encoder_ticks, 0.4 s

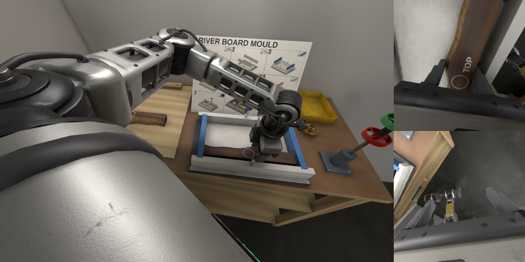R joints -27 126 32 117 -61 76 -138, 371 -281 261, 0 0 -100, 0 -100 0, 110. L joints 79 30 -100 100 -102 77 21, 415 93 44, 0 0 -100, -78 -62 0, 57. Torso joints 422. Base. Head 45 52. Camera 93 53 488, 43 44 -79, 71 -70 0
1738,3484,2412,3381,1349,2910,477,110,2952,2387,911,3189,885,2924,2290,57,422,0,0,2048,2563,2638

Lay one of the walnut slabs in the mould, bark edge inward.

1739,3483,2412,3382,1349,2910,477,110,2951,2390,911,3191,886,2922,2289,72,422,0,0,2048,2563,2638
